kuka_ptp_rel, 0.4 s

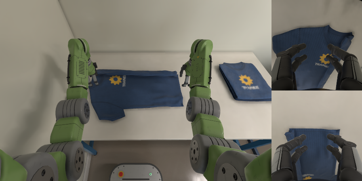R joints 12 28 33 46 133 130 -59, 629 -313 137, 5 -1 -100, -100 0 -5, 57, tips 18 -36 146, 18 36 147, -18 37 147, -18 -36 147. L joints 7 22 44 41 134 130 -40, 627 264 145, 6 0 -100, 97 25 6, 58, tips 18 37 147, 18 -37 146, -18 -36 147, -18 37 147. Torso joints 751. Base. Head 0 56. Camera 107 0 786, 56 0 -83, 0 -100 0

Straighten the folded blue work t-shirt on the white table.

R: PTP_REL {A1 0.49, A2 -0.94, A3 0.95, A4 -0.88, A5 -1.34, A6 2.12, A7 -1.86}
R: GRIP(57.1)
L: PTP_REL {A1 -0.28, A2 -1.02, A3 1.31, A4 -2.25, A5 -0.71, A6 0.31, A7 -10.06}
L: GRIP(57.8)
